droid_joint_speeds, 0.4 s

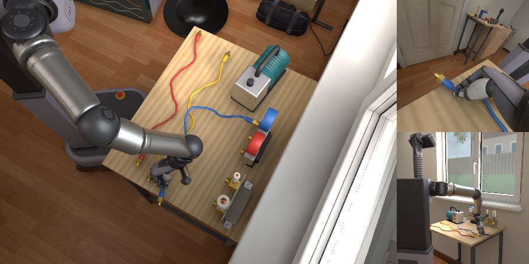R joints 80 59 48 72 95 83 34, 321 -460 13, -4 -45 -89, -98 20 -6, 0, tips 13 30 106, 13 46 106, 6 36 59, -8 34 53. Torso joints 816. Base. Camera 441 -689 1101, 1 35 -94, 100 -9 -2

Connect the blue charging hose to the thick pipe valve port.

[0.12, 0.07, -0.05, 0.18, -0.14, 0.06, 0.00, 1.00, 0.000, 0.000, 0.000, 0.000, 0.000, 0.000, 0.000, 0.000, -0.011, 0.000, 0.000, -0.007, 0.000, 0.000, 0.000, 0.000]
